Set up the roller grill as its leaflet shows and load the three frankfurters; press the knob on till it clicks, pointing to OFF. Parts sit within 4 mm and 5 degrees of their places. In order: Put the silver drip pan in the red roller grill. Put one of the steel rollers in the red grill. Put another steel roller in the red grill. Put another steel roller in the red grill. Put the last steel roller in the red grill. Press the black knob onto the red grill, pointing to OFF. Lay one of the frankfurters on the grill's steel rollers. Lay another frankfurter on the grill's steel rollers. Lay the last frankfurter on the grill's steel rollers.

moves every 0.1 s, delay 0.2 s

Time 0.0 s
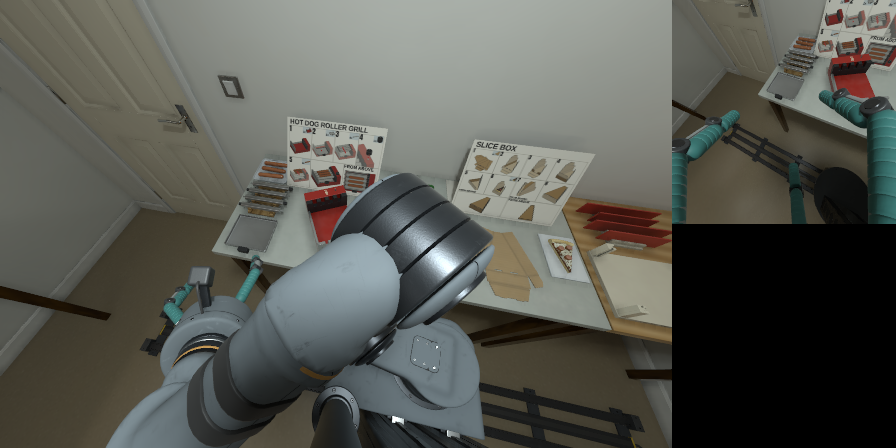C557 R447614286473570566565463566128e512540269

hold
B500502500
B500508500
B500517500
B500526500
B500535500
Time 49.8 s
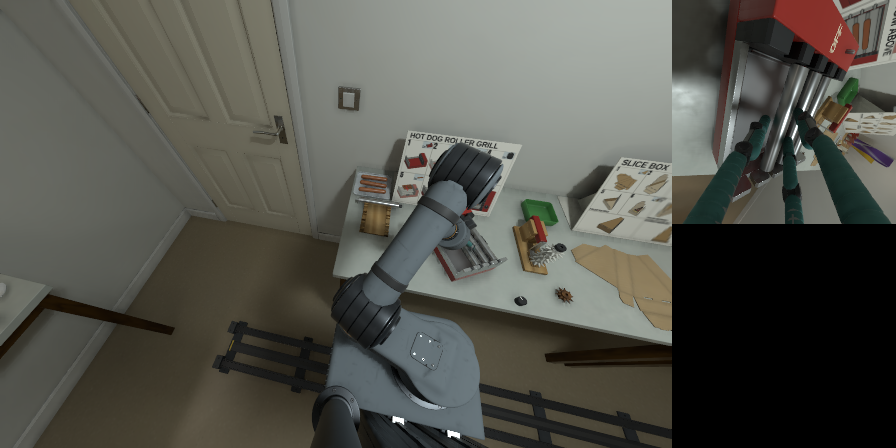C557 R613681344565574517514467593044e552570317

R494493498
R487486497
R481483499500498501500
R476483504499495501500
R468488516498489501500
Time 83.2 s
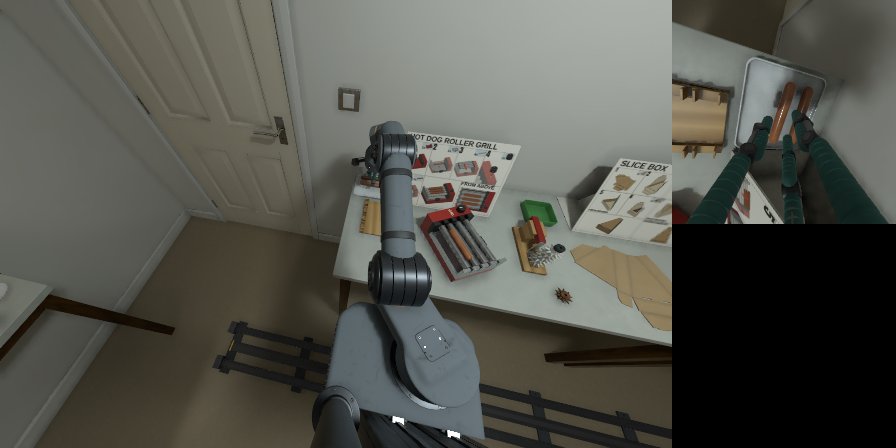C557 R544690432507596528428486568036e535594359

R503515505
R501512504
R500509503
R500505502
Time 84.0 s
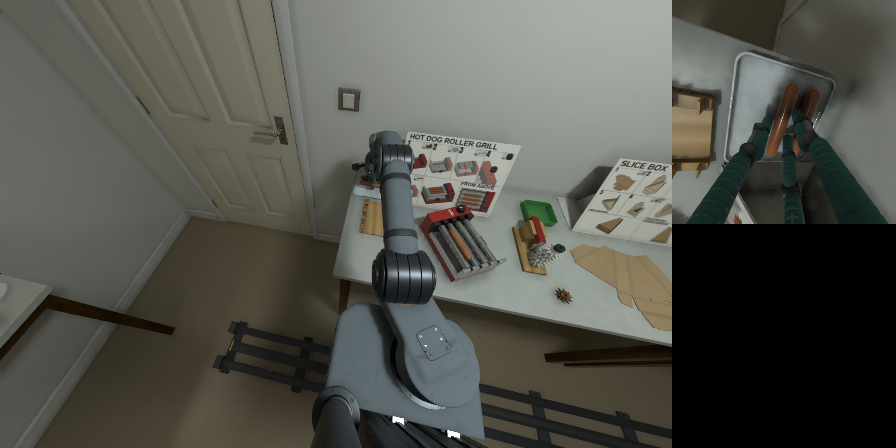C557 R545699435507596528428486568036e536602361

hold
hold
hold
hold
hold
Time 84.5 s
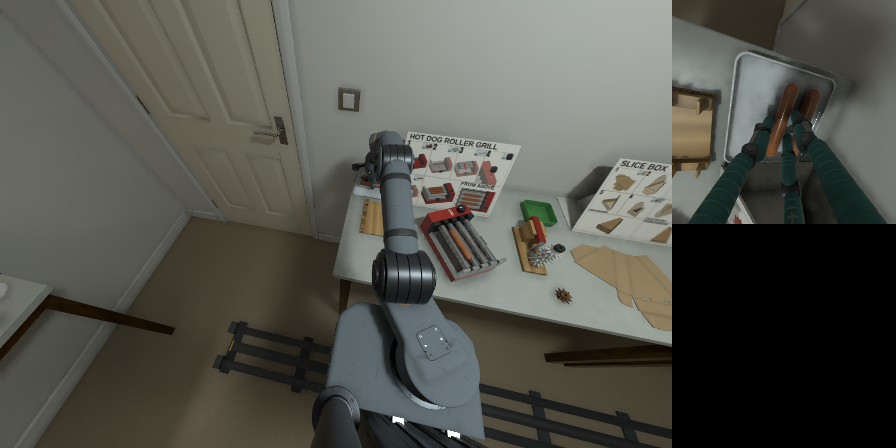C557 R545699435507596528428486568031e536602361

R500499500500500500492
hold
hold
hold
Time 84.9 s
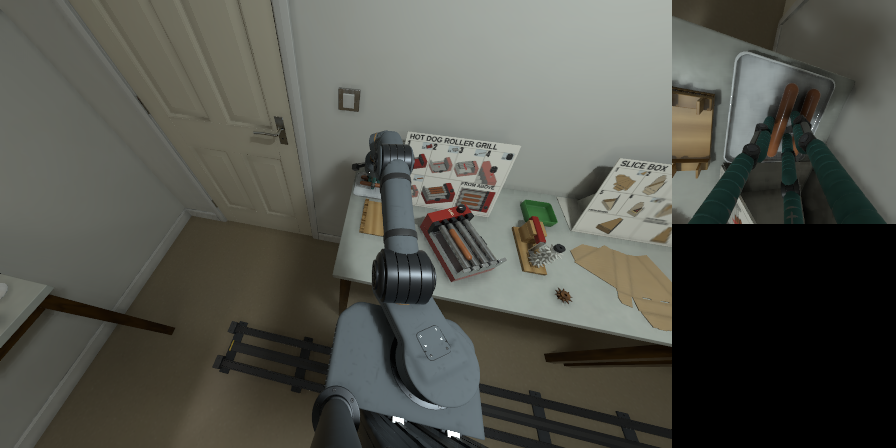C557 R545699435507596528428486568030e536602361

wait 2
R500491500
R499482498500501500500
R496476489500502501500
R493473478499503501500
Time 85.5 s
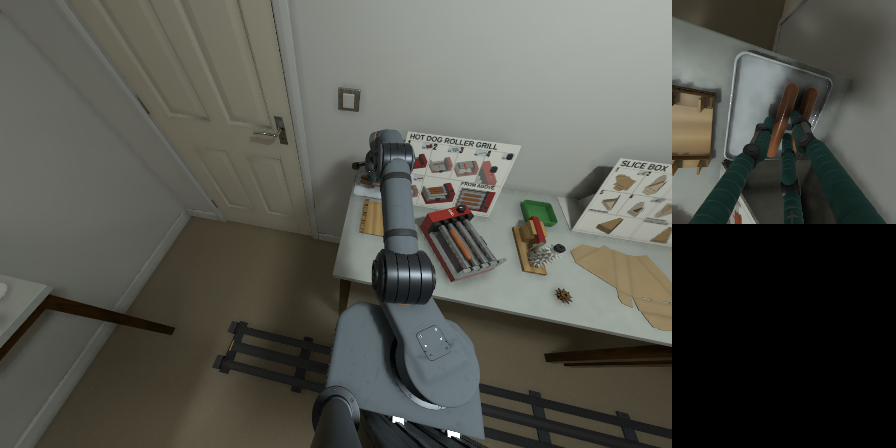C557 R545695434507596528428485568030e536599360

R493472465498505502500
R495473456497508502504
R502475452496510502500
R507478451495510503500
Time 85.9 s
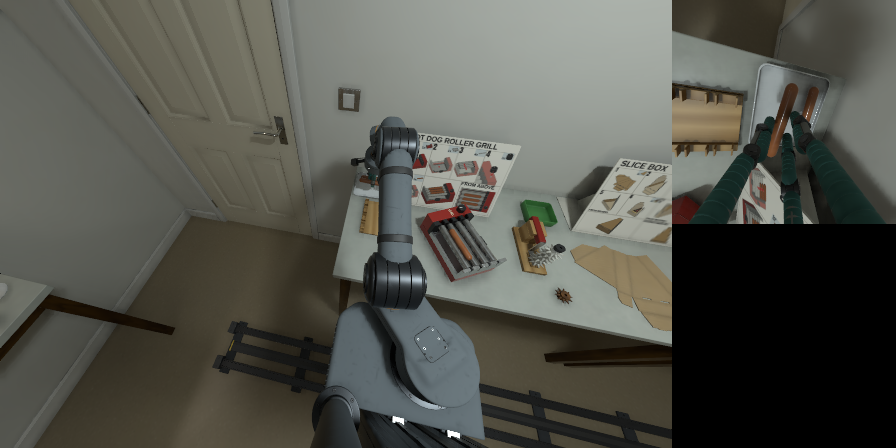C557 R542683421507596527434484573030e532580351

R515481452494511504500e505472473
R521483453494513504500
R526485454494514504500
R530487456494514504500
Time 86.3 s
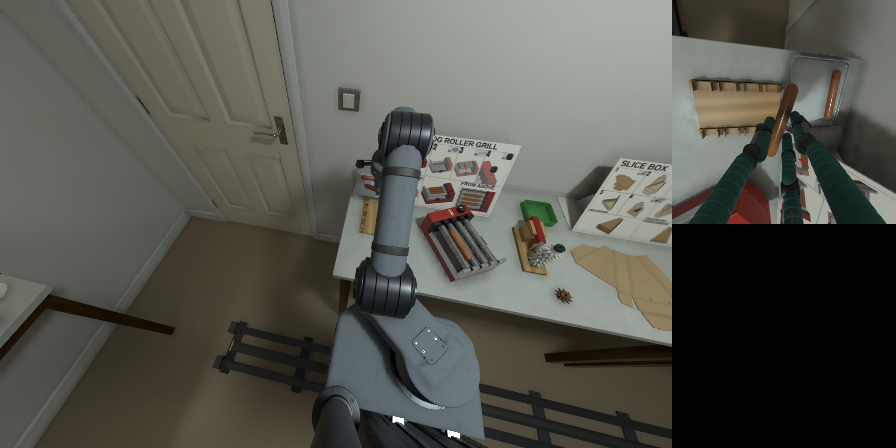C557 R547674400506598521448485584030e533567339

R535490460494514504500
R539492462494514504500
R542493464494514504500
R543494466495513504500
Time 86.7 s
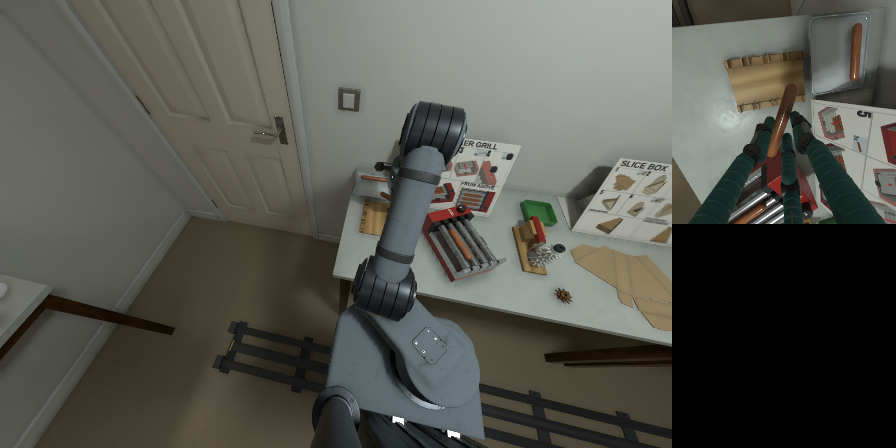C557 R561669382503599513468489594030e541559330

R545496468495513504500
R546497470495514504500
R547498472495514504500
R547499472495513503500
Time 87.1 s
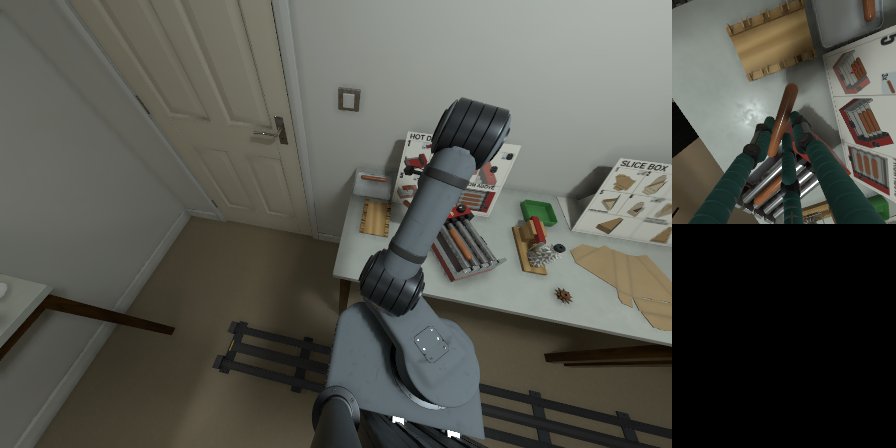C557 R580667368499600506488494599030e554556326

R547500473496513503500
R547501475496513503500
R547502476496512504500
R545503477496512504500
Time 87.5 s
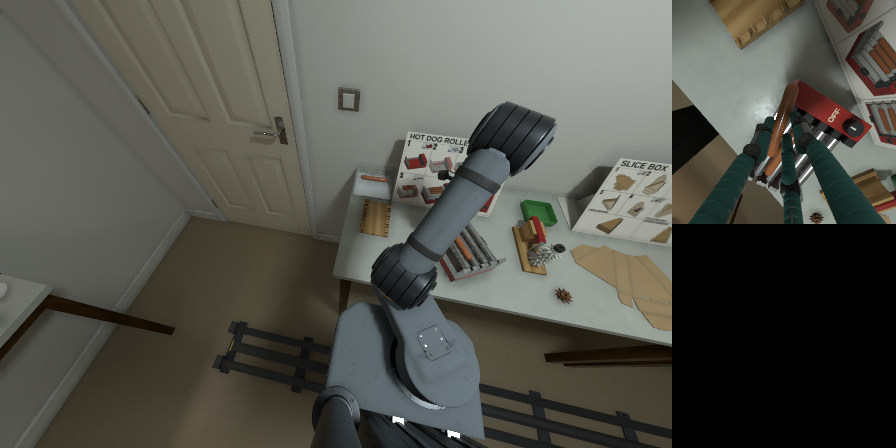C557 R600667356494600501508500600030e570558324

R539505478497511503500
R530507482498508502500
R518508488498505500500
R509509494499503500500
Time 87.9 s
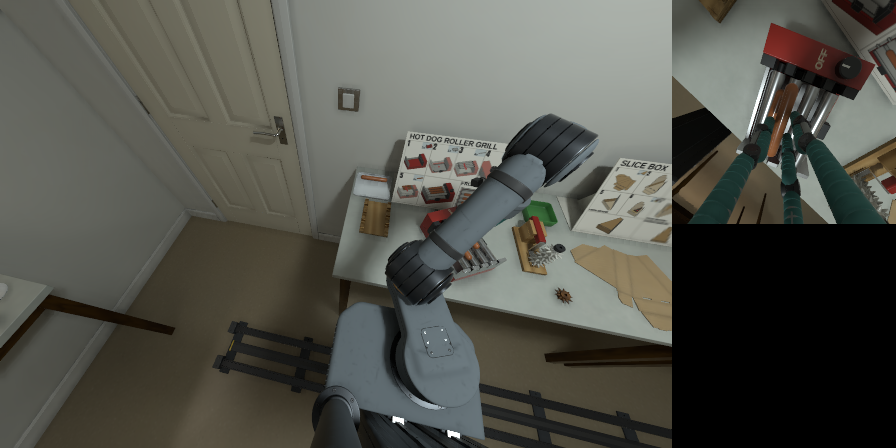C557 R617669347488599497523505597030e585562322

R503506497
hold
hold
hold
